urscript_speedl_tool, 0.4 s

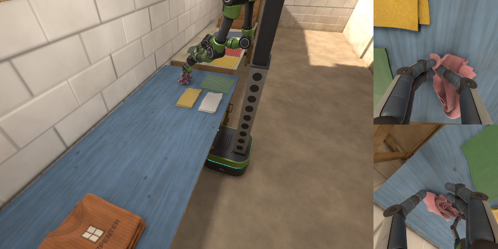R 102 772 1809, -13 99 5, 61 12 -78, 36, tips 0 -27 145, 12 26 147, -12 26 146. L -13 874 1611, 0 100 0, -93 0 38, 0, tips 0 9 145, 12 -8 147, -12 -7 147. Base. Camera 1725, -1 67 75, 100 2 0

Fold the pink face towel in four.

speedl(in_tool([0.000, 0.000, 0.000, 0.00, 0.00, 0.00]), a=5) # right
rq_move(182) # right
set_thumb([0.000, 0.000, 0.000]) # right
set_index([0.000, 0.000, 0.000]) # right
set_middle([0.000, 0.000, 0.000]) # right
speedl(in_tool([0.093, -0.026, -0.061, 0.00, 0.00, 0.00]), a=5) # left
rq_move(255) # left
set_thumb([0.000, 0.000, 0.000]) # left
set_index([0.000, 0.000, 0.000]) # left
set_middle([0.000, 0.000, 0.000]) # left
set_base([0.000, 0.000, 0.000])
